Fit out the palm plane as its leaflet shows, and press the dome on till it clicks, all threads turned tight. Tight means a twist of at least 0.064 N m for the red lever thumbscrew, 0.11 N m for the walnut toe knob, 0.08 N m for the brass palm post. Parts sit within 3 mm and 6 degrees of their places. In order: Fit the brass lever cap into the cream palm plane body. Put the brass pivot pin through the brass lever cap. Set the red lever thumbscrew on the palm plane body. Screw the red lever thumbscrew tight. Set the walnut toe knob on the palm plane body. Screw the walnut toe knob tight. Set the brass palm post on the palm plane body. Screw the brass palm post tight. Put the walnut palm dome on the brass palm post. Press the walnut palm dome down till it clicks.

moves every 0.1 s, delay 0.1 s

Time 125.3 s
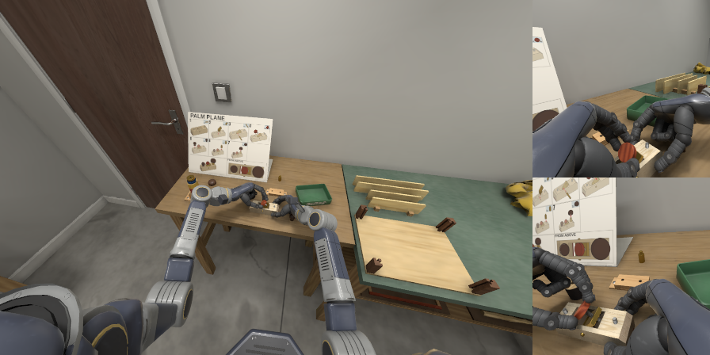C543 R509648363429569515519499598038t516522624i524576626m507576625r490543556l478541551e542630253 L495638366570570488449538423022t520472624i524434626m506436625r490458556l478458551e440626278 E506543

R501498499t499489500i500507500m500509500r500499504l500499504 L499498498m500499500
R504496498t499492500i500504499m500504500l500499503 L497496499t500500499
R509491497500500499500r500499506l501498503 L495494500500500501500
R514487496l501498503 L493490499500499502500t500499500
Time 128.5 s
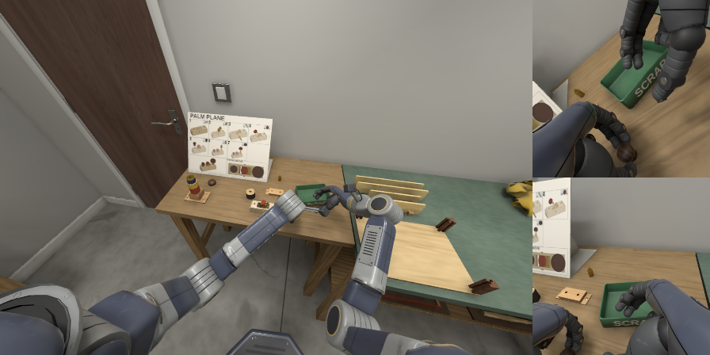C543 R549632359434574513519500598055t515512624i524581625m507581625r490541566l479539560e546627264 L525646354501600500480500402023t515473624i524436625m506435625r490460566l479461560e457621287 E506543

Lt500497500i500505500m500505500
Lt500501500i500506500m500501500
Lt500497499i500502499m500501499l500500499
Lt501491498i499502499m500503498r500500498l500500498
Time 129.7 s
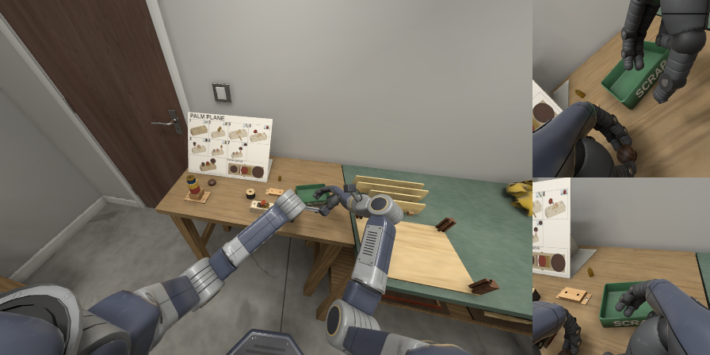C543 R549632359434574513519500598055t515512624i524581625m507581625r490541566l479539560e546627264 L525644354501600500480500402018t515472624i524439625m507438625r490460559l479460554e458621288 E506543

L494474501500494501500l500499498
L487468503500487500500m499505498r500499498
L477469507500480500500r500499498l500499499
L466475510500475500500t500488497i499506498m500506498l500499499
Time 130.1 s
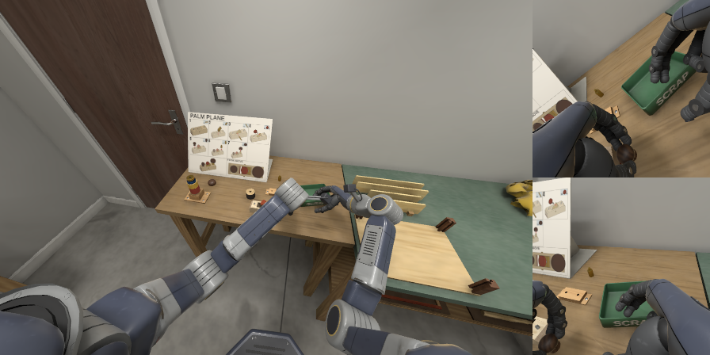C543 R549632359434574513519500598055t515512624i524581625m507581625r490541566l479539560e546627264 L519631356501600500498500400018t516472624i524439625m506438625r490459557l478459552e460617292 E506543

R496500499 L458483513500471500500r499499499
R491501500 L453492515500469500500r499498499
R481503501 L452500515500469500500
R469506502 L454505514501471500500
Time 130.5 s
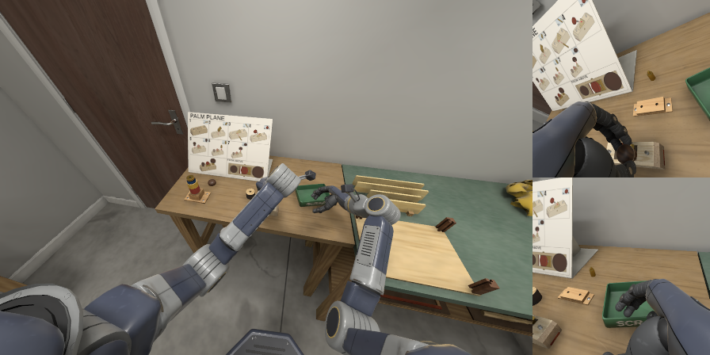C543 R545632359434574513518500598055t515512624i524581625m507581625r490541566l479539560e545627263 L500627363502600501543500410018t515472624i524439625m507438625r490457556l478458551e460616294 E506543

R459508503 L461508511501476501500
R452509504 L472511507500483501500
R452510503 L484510504500490500500
R456509503 L493508502
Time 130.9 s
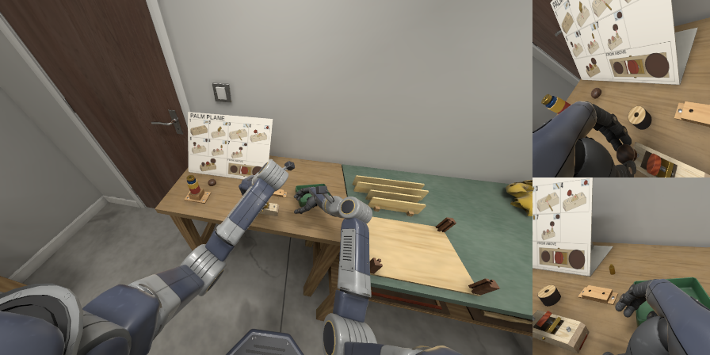C543 R526637362434574512518500598055t515512624i524581625m507581625r490541566l479539560e543629258 L488632367501600501566500425018t515472624i524439625m507438625r490457556l478458551e458616294 E506543

R466507502 L499504500
R478504501
R488502500
hold
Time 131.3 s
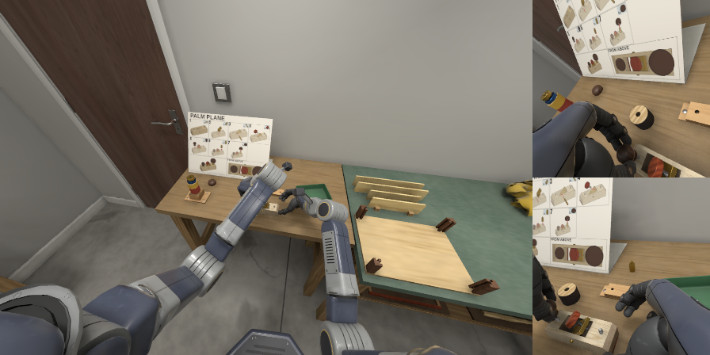C543 R515639363434574513519500598055t515512624i524581625m507581625r490541566l479539560e541629257 L487633367501600501566500425018t515472624i524439625m507438625r490457556l478458551e458617293 E506543

hold
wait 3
R501499499
hold
hold
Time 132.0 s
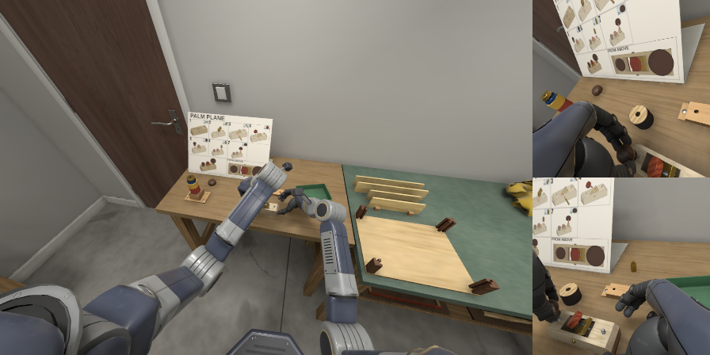C543 R515639363434574513519500598055t515512624i524581625m507581625r490541566l479539560e541629257 L487633367501600501566500425018t515472624i524439625m507438625r490457556l478458551e458617293 E506543

hold
R498502500t500503500i500499500m500499500
R495505500t500513499i499494500m500494499r500500498l500500498
R491509500t500504500i500498500m500498500r500499500l500500499
R489512500t501513498i499492500m500493499r500500498l500500498
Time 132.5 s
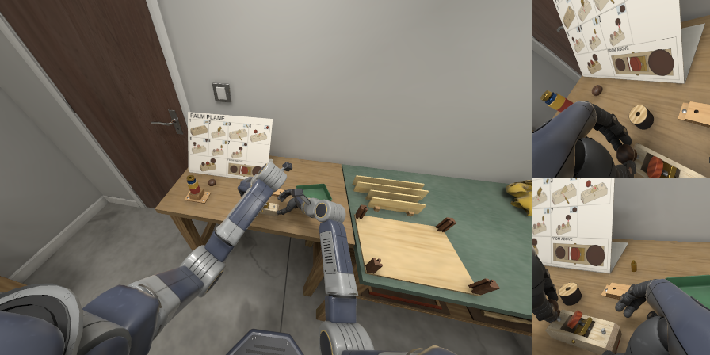C543 R513641363434574513518500598045t515519624i523578625m507578625r490541565l478539559e541629256 L487633367501600501566500425018t515472624i524439625m507438625r490457556l478458551e458617293 E506543

R490512501500501500500t500496501i500500501m500500501r500500501l500500501
R491510501
R493506500t499492501i501503500
R496503500t500504500i501494500m500496500 Lt501487497i499505499
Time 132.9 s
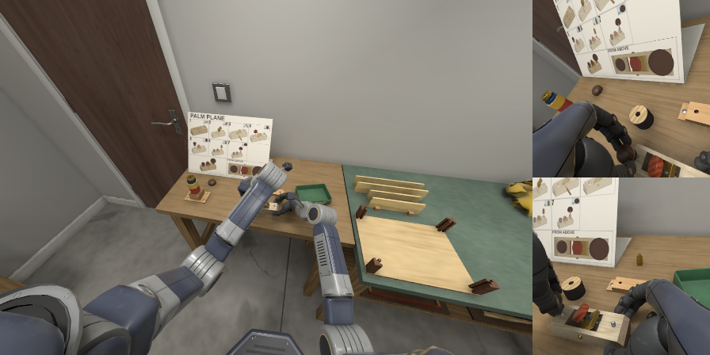C543 R509646364434574513519500598045t515517625i523577626m507577625r490540566l478539559e541629256 L487633367501600501566500425018t515472624i524439625m507438625r490457556l478458551e458617293 E506543

Rm500495500l501500500
Ri500494500m500495500
R500499499t500505500i500499500m500495500
Rt499500500m500494500
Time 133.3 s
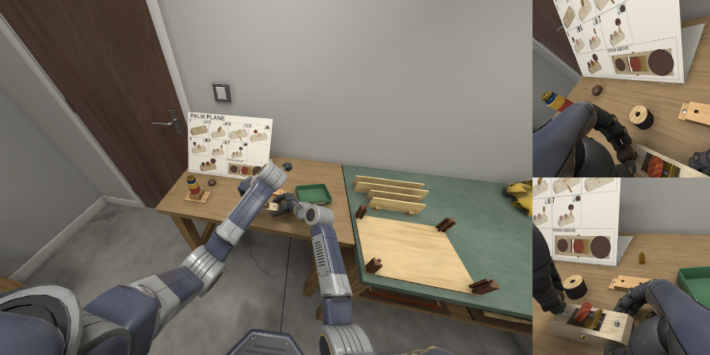C543 R508646364434574513519500598036t515521625i524572626m507572626r490540566l479539560e540629256 L487633367501600501566500425018t515471624i524439626m507438625r490457556l478458551e458617293 E506543

Rt500506499i499494499m500497499
Rt501519495i498488497m499491496r500500497l500500498
Rt503532489i498483495m499487494
Rt503534488i498483495m499485494r500500497l501500497
Rt504534488i498482495m500484495r500500497
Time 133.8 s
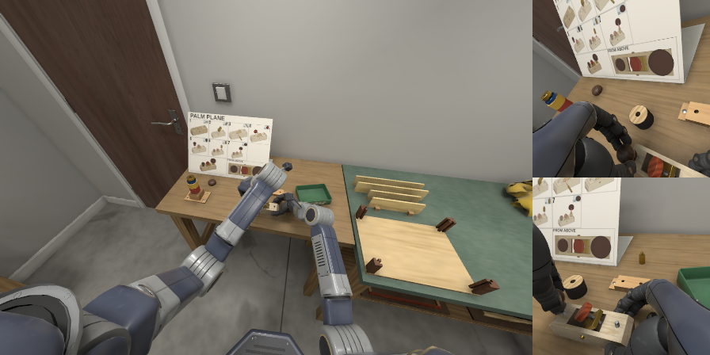C543 R508647364434574513519500598032t515523624i524570625m506570625r490540563l479539557e541629256 L487633367501600501566500425018t515471624i524439626m507438625r490457556l478458551e458617293 E506543

Rm500484494l501501498
Rr500500497l500500498
Rr500500497l500500498
R500501499
R500502499r500501497l500501498
R500502499
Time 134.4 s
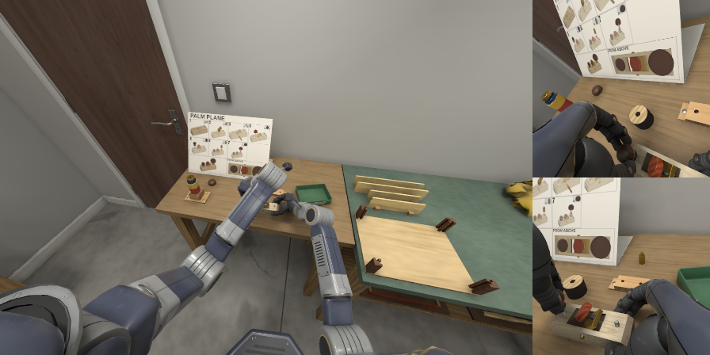C543 R508647364434574513519499598032t515523624i524570625m507570625r490540559l479540554e541629256 L487633367501600502566500425018t515471624i524439626m507438625r490457556l478458551e458617293 E506543

Li499506498m499507497
Rr500501499l500501498
hold
hold
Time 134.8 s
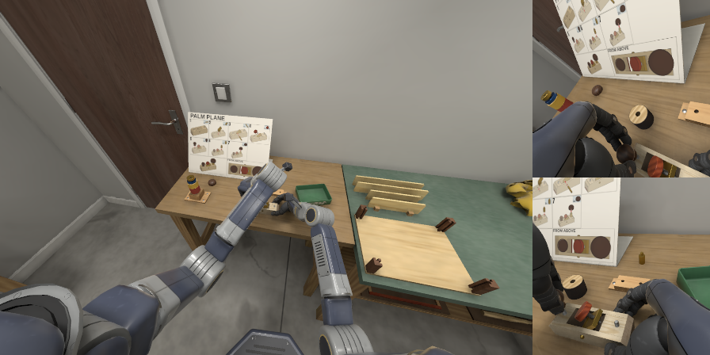C543 R508647364434574513519499598032t516523624i524570625m507570625r490542557l478541551e541629256 L487633367501600501566500425018t515471624i524439625m506438625r490457556l478458551e458617294 E506543

Rr499501499 L499500500499500499500
L499501500498500498500
L499501501497500497500
L499501501496500497500
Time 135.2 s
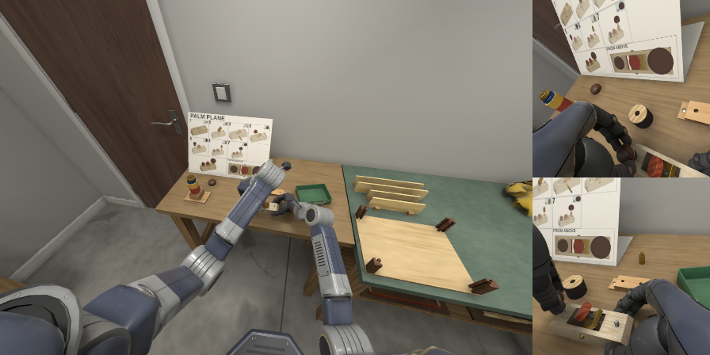C543 R508647364434574513519499598032t516523624i524570625m507570625r490542556l478541551e541629256 L487633368504600499566496425018t515471624i524439625m506438625r490457556l478458551e458616294 E506543

L499502501496500496500
L499503501496500496500
L499503500497500498500
L500504500498500499500
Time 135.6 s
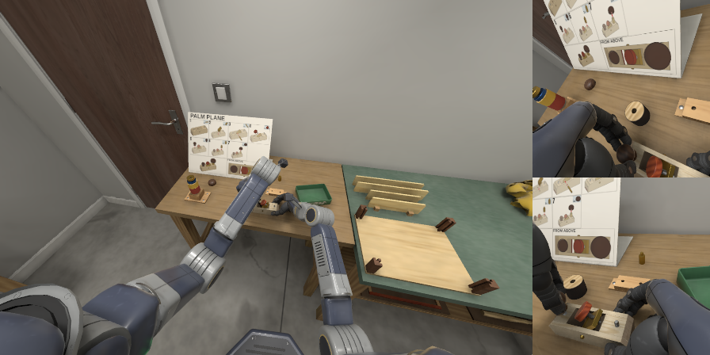C543 R508647364434574513519499598032t516523624i524570625m507570625r490542556l478542551e541629256 L487635368508599493566489426018t515471624i524439625m506438625r490457556l478458551e458615295 E506543

L500504499
L500503499
hold
hold
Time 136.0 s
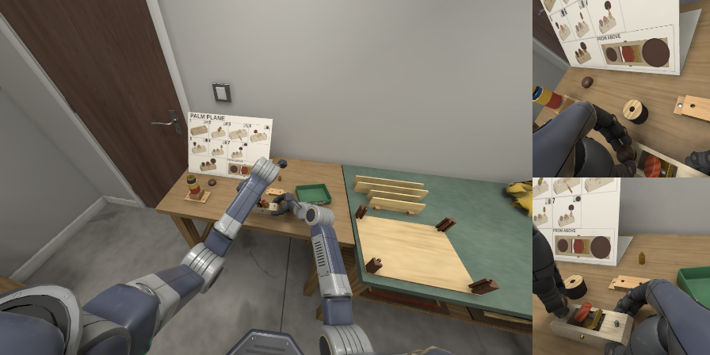C543 R508647364434574513519499598032t516523624i524570625m507570625r490542556l478542551e541629256 L487636368509599492566488426018t515471624i524439625m506438625r490457556l478458551e458616295 E506543

hold
L500500499502500501500
L500500498503499503500
L501501498504499504500
L501502498504499505500
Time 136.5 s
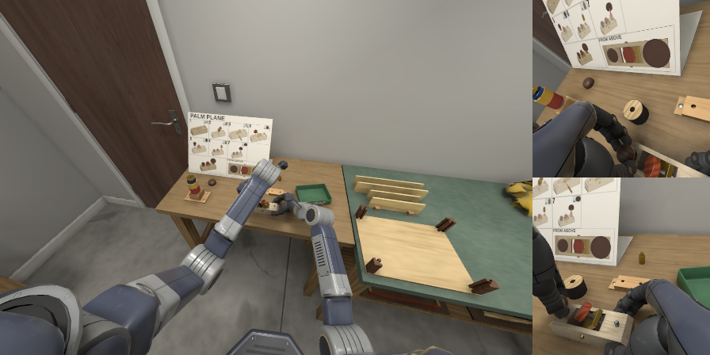C543 R508647364434574513519499598032t516523624i524570625m507570625r490542556l478542551e541629256 L487636368505600496567493426018t516471624i524439625m506438625r490457556l478458551e458616294 E506543

L501502498504499504500
L500502498503499503500
L500501498502500502500
L500501499501504501500
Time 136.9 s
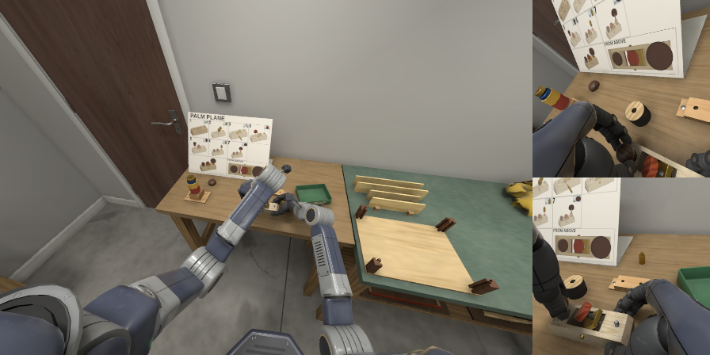C543 R508647364434574513519499598032t516523624i524570625m507570625r490542556l478542551e541629256 L487637368501600500568500426017t515471624i524439625m506438625r490457556l478458551e458617293 E506543

L500501499500523500500
L500501499499543500500
L499501499500553500500e470514482
L500500498500555500500
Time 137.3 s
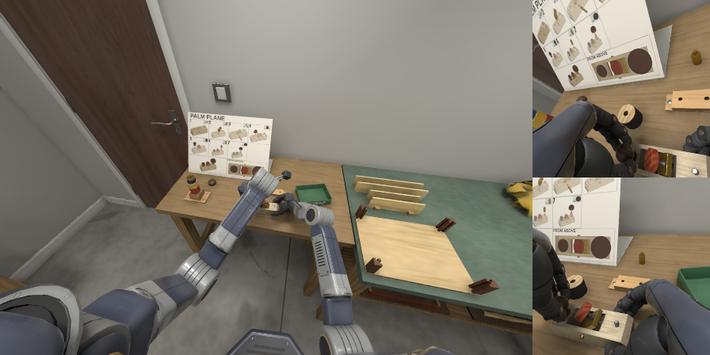C543 R508647364434574513519499598032t516523624i524570625m507570625r490542556l478542551e541629256 L487637368500600500520500402017t516471624i524439625m506439625r490457556l478458551e449622287 E506543

L500500498500555500500
L500500499500555500500t499489496m500506498
L500500499501554499500
L500500499500554499500
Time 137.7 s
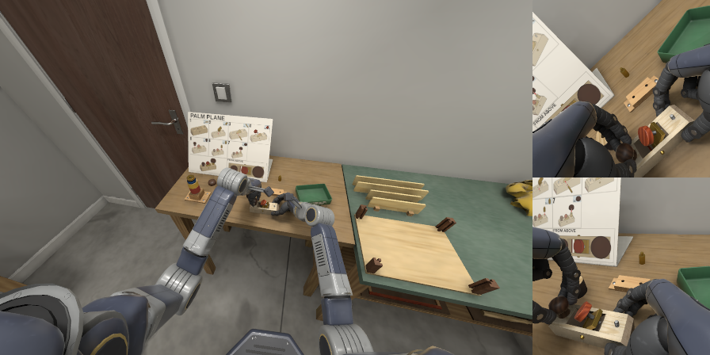C543 R509647364434574513519499598032t516523624i524570625m507570625r490542556l478542551e541629256 L488637368499600499450499414017t516470624i524438625m506438625r490457556l478458551e441622287 E506543

L499500499500555500500
L499500499500555499500
L499500500500555499500
L499499500500554500500
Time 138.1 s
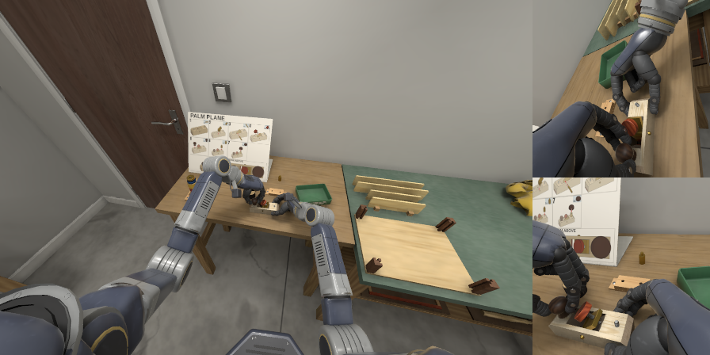C543 R508647364434574513519499598032t516523624i524570625m507570625r490542556l478542551e541629256 L487637368499600500402499478017t516470624i524438625m506438625r490457556l478458551e437610301 E506543

L499499499500552500500
L500499499500549499500t498491498i499505499m500505498
L500499499500533499500t499496499i500502499m500502499
L500499499500511500500t500501500i500499500m500499500
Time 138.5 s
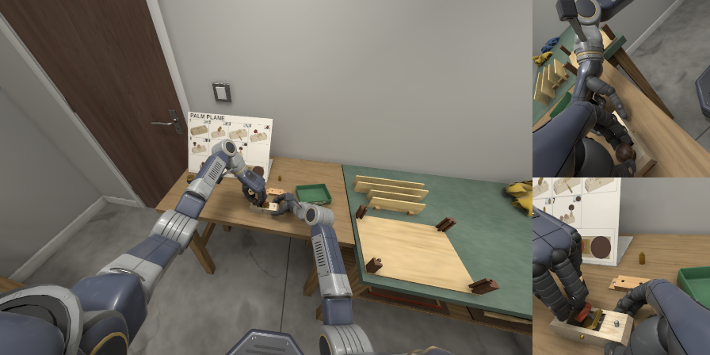C543 R508647364434574513519499598032t516523624i524570625m507570625r490542556l478542551e541629256 L487637368500600500414500550017t516471624i524439626m506438625r490457556l478458551e444594314 E506543

Rt502534487r500501499 L500499499500485500500t501501500i500498500m500498500
L500500499500463500500t501503500i500497500m500497500
L499500499500452500500i500497500m500497500
L500500500500447500500m500497500e486539464
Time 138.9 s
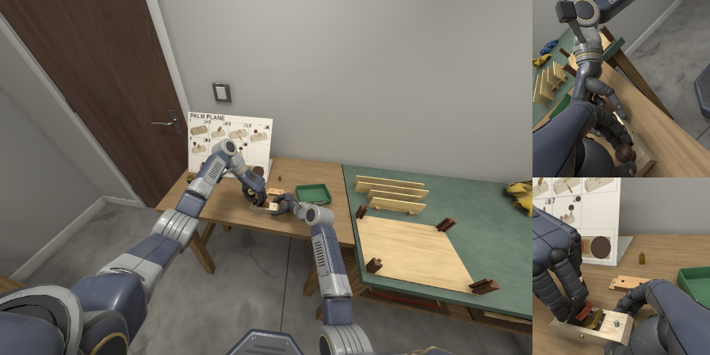C543 R509647364434574513519499598032t516523624i524570625m507570625r490543556l478542551e541629256 L487637368500600500402500522023t516473624i524436625m506435625r490457556l478458551e438606305 E506543

L501499500500445500500t500499500
L501499499500446500500i500498500m500498500r500501501l500500501
L501499499501446500500t499500500i500497500r500502504l500501504
L501499499501446500500l500501503
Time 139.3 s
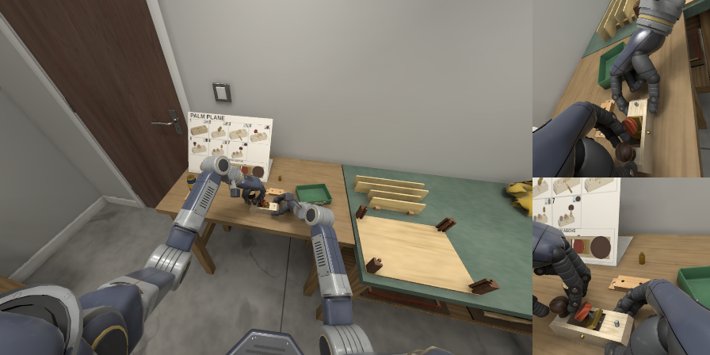C543 R509647364434574513519499598032t515523624i524570625m507570625r490543556l478542551e541629256 L487637368500600499418499443025t516473624i524433625m506433625r490457556l478458551e438619290 E506543

L501499499501446500500r500501506l501502505
L501499499500446500500l500500503
L501499499500446500500t500501501r500500504l500500503
L501500499500446501500l500500502
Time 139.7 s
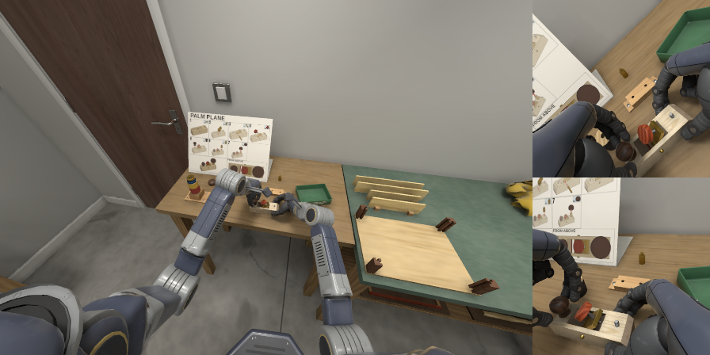C543 R508647364434574513519499598032t515523624i524570625m507570625r490543556l478542551e541629256 L487637368501600500486500401027t515474624i524431626m506432625r490459563l478460557e446623285 E506543

L501500500500446501500r500500502
L500499500500446501500t500499500i500501500m501501500r500501502l501501502
L500498499500460501500t500497500
L501497499500483501500t500493498i499504499m500503499r500501500l501500500
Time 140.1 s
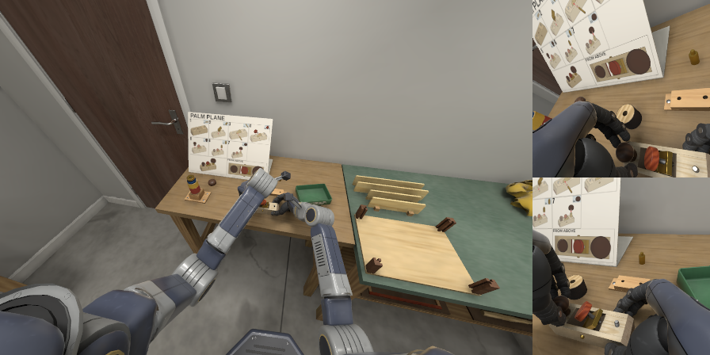C543 R508647364434574513519499598032t516523624i524570625m507570625r490543556l478542551e540629256 L487637368501600501565500424026t515474625i524432626m507433625r490460566l478461559e457618292 E506543

L500498499500510501500t500496500i500505500m500504500r500500501l501500500
L500499499499536501500t500496499i500502499m500502499r501500500e477511488
L499500499499550500500t500492498i500503499m500503499r500499498l500500498
L500500499500554500500t501488496i499504498m500504498r500500497
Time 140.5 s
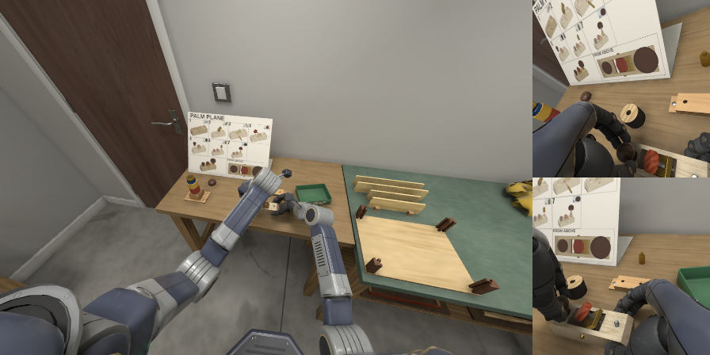C543 R508647364434574513519499598032t516523624i524570625m507570625r490543556l478542551e540629256 L487637368500600500537500407020t516471624i524435625m506435625r490460566l479461559e450621288 E506543

L500499499501555500500t500489497r500500497l501500497
L500499499500555500500i499505499m500505498r500500497l501499497
L500499499500554499500r500500497
L501499499500554499500r500500497l500500498
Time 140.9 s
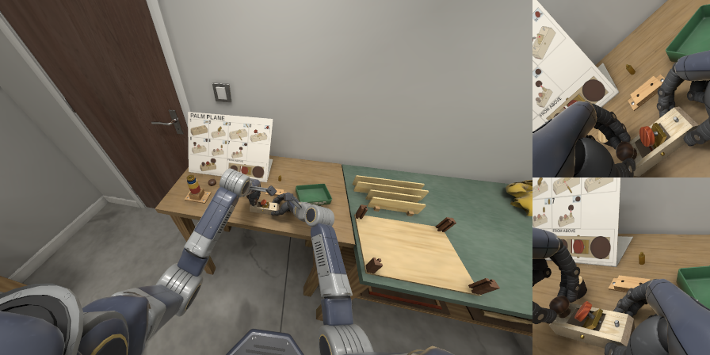C543 R509647364434574514519499598032t515523624i524570625m507570625r490543556l478542551e541629256 L487637368499600500457499410018t516469624i523435625m506436624r490460562l479460555e441622286 E506543

L501499500500554500500r500500497l500500498
L501499499500554500500
L501499499500554499500m500504499r500499497l500499498
L501499499500555499500
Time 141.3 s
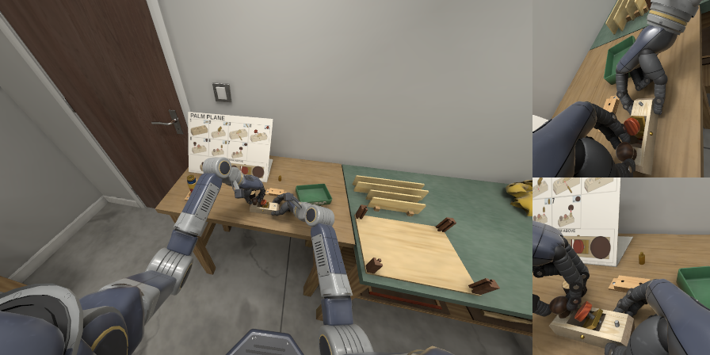C543 R509647364434574513519499598032t515523624i524570625m507570625r490543556l478542551e541629256 L487637368499600500405499470018t515469624i523436625m506436624r490460559l479460553e437612299 E506543

L501499499500553500500
L501499498500551500500r499499499l500499499
L501498498500540499500
L501498498500520499500
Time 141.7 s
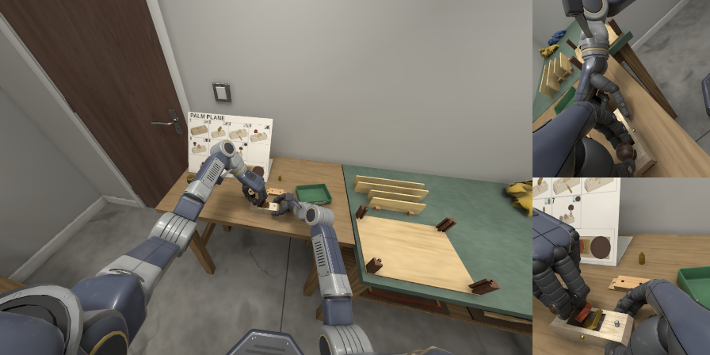C543 R509647364434574513519500598032t515523624i524570625m507570625r490543556l478542551e541629255 L487637368500600500414500551018t515469624i523436625m506436625r490458556l478458551e443594313 E506543

L500499498r500498499
hold
hold
Lt500494498i500502499m500502499r500501500
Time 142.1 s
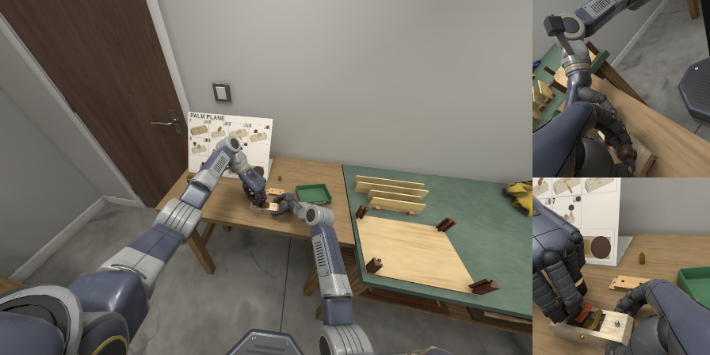C543 R509646364434574513519499598032t515523624i524570625m507570625r490543556l478542551e541629255 L487637368500600500417500555018t515469624i523436625m506436625r490457556l478458551e444593314 E506543

L500499499500496501500t500499500i500501500m500501500
L500499499500479501500t500501500i500499500m500499500
L500499499500460500500t500502500i500497500m500497500e478535474
L500500498501450499500
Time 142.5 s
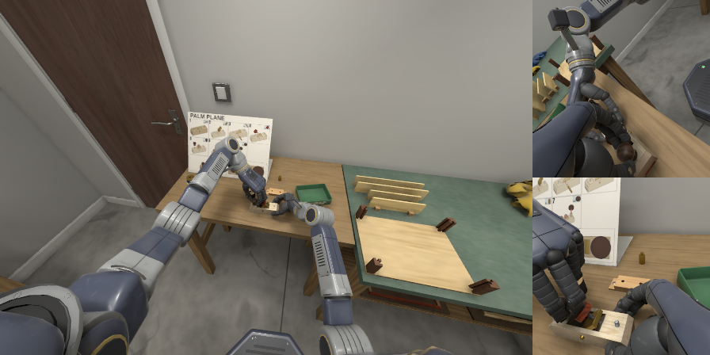C543 R508647364434574513519500598032t515523624i524570625m507570625r490543556l478542551e541629255 L487637368499600500406499535021t515471624i524435625m506435625r490458556l478458551e439601308 E506543

L500500498501448500500
L501499499500447500500i500501500
L501499500500446499500t500502500i500500501r500500503l500500502
L501499499500446499500r500501504l500500503
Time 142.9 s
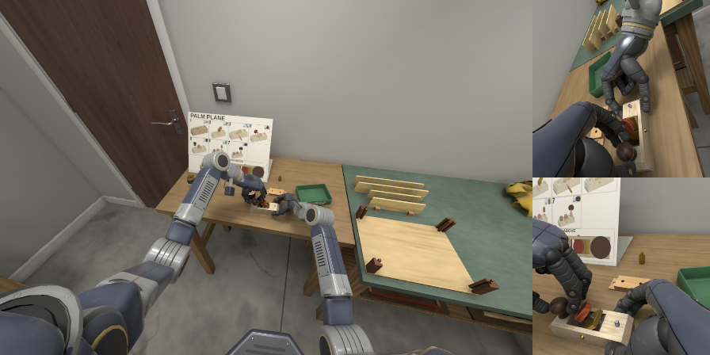C543 R509647364434574513519499598032t515523624i524570625m507570625r490543556l478542551e541629256 L487637368500600500410500457024t515472624i524433625m506433625r490458556l478458551e436617292 E506543

L501499499500446500500i500499500r500501503
L501500499500446501500m500499501r500503504l501502504
L501500499500446501500r500502504l500501503
L501499499500446500500l500501502
